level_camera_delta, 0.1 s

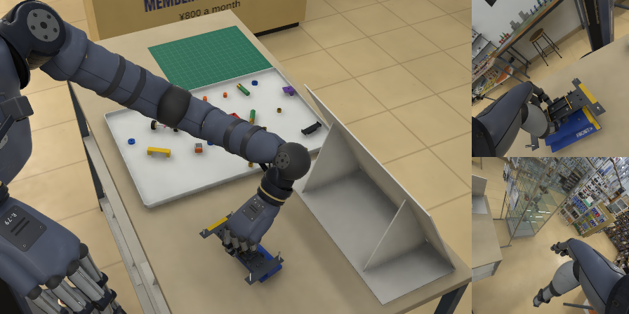R -189 542 341, 0 100 0, 91 0 -43, 96, tips 15 -12 123, 21 106 124, 4 106 125, -13 107 122, -28 104 102. L 16 941 698, -1 100 1, 78 0 63, 21, tips 15 -22 124, 15 -71 125, 6 -45 63, -10 -42 56, -22 -42 51. Base. Camera 1010, 0 70 71, 100 0 0

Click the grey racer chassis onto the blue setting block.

R500500500t500500500 L503501502499500499485t501486497i502513497m500500500r500500500l500500500 B500500500
